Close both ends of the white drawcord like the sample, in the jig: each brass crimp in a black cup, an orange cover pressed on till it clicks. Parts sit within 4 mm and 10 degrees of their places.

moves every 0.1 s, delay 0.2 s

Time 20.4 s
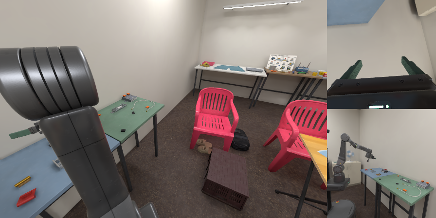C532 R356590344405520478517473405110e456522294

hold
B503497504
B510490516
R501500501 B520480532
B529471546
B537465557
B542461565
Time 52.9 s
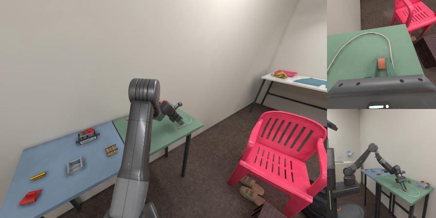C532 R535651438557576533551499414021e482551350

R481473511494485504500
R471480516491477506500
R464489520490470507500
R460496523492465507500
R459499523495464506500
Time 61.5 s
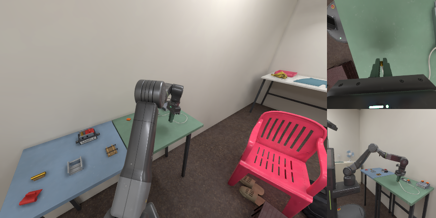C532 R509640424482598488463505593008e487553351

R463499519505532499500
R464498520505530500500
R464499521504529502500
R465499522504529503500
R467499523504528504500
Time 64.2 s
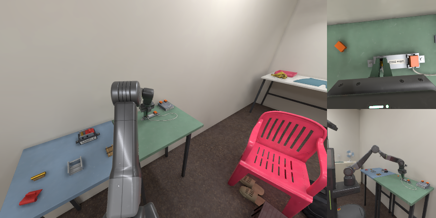C532 R462648456481594528582500557008e464555354

R500499498500500500508
hold
hold
hold
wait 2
R499495499
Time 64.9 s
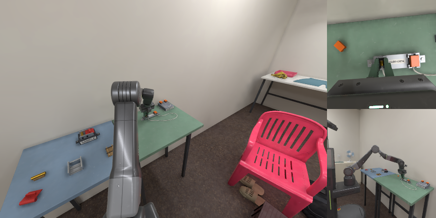C532 R462648456480594528582500557016e464555354

R499488499
R493482498501496501500
R483480496504490503500
R470483494506483505518
R458485491508476508500
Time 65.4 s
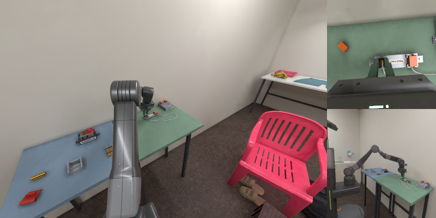C532 R460644455479594528581500558016e464553353

R451488490509472511500
R450490489508471512500
R456491490506474511500
R464493492504478509500
R473495494502484507500
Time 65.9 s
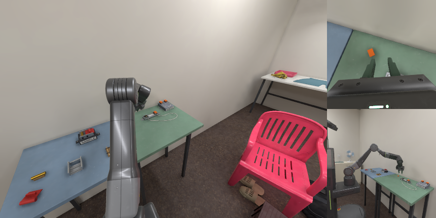C532 R439637452453584526549500587034e462551350

R483496496501490505500
R491497497501494504500
R496499497
hold
hold
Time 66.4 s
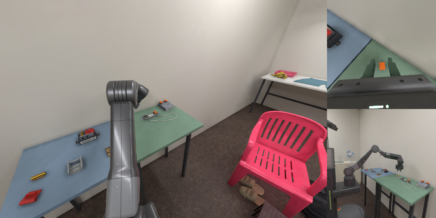C532 R426634449438577515524500597034e460554353

hold
R500508499
R500517499
R500525499
R500528499
R500525499
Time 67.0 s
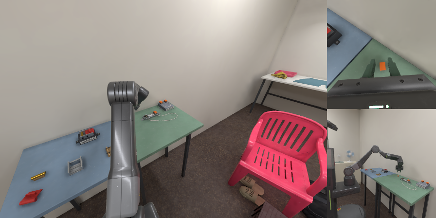C532 R426638449437576515523500597034e460555354

R500517499
R500512498
R500510498
R500505499
hold
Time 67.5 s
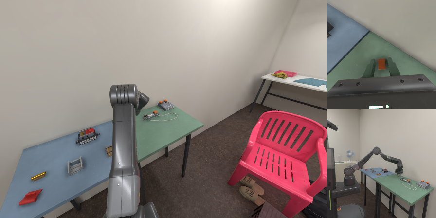C532 R426650449437576515523500597034e460559358

hold
R499498499500500499477
hold
hold
hold
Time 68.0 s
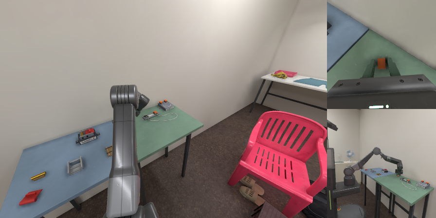C532 R426652449438577515523500597034e460560358

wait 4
R501490499500501500500
R503480500500502500500
R512473501501507500500
R523473503500513500500
R537478506500522500500
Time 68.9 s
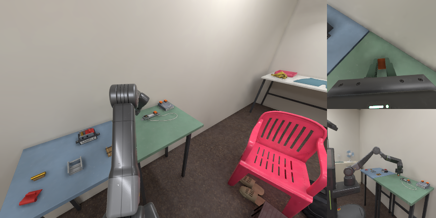C532 R426648449438577516525500597021e460558357

R547487507500528500500
R550495508500529500500
R547499508500527499500
R539502506500523499500
R531503504501518499500
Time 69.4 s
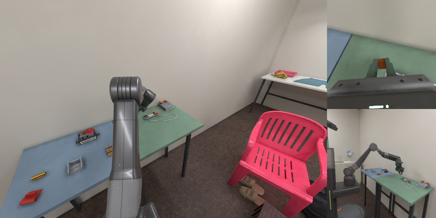C532 R447639453449577539561501579021e467548348

R520505502501512500500
R510506501500507500500
R504504500
hold
hold
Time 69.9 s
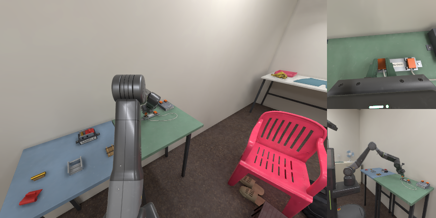C532 R461641456463577552582500557021e470546346

hold
R499503499
R499508498
R499509498
R499507499
R499506499
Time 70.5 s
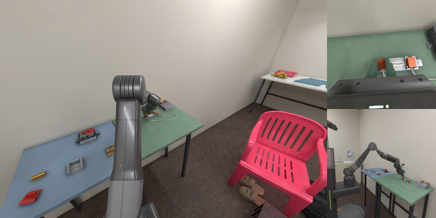C532 R462644456464577552582500557021e470547347

R500505499
R500506499
R500509499
R500511499
R500513498
